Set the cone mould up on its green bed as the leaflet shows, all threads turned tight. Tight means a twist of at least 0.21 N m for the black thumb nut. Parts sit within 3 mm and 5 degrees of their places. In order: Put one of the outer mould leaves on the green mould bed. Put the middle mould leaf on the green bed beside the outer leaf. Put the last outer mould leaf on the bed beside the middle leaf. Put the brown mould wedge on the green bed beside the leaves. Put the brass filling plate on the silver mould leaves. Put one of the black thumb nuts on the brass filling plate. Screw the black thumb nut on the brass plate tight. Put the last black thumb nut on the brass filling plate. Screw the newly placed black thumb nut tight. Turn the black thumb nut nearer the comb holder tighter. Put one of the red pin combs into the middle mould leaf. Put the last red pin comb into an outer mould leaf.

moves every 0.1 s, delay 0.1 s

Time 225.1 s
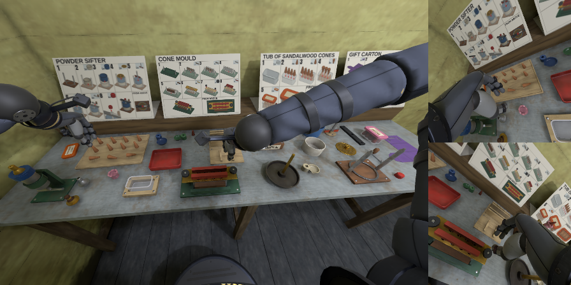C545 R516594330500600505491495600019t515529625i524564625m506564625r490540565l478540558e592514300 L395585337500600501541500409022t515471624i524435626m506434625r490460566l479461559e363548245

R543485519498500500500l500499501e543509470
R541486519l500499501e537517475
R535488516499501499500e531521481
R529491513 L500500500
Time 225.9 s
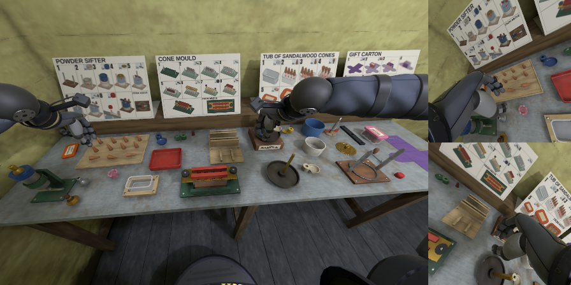C545 R544584343500600500492500600019t515529625i524564625m506564625r490540566l479539560e618524282 L395585337500600501541501409022t515471624i524435626m506434625r490460566l479461559e363548245

hold
hold
hold
hold
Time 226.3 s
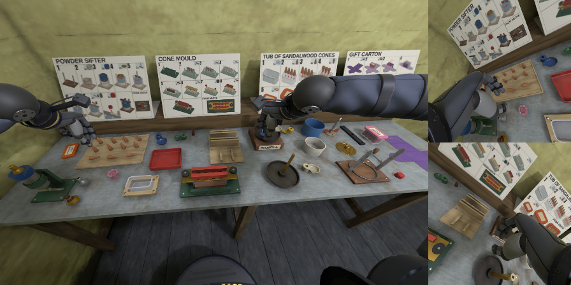C545 R545584343500600500492500600019t515529625i524564625m506564625r490540566l479539560e619525281 L395585337500600501541501409022t515471624i524435626m506434625r490460566l479461559e363548245

hold
hold
hold
hold
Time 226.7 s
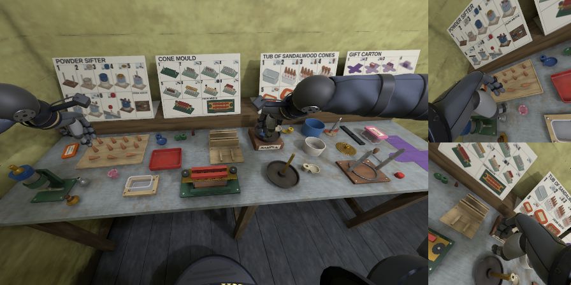C545 R545584343500600500492500600019t515529625i524564625m506564625r490540566l479539560e619525281 L395585337500600501541501409022t515471624i524435626m506434625r490460566l479461559e363548245

done
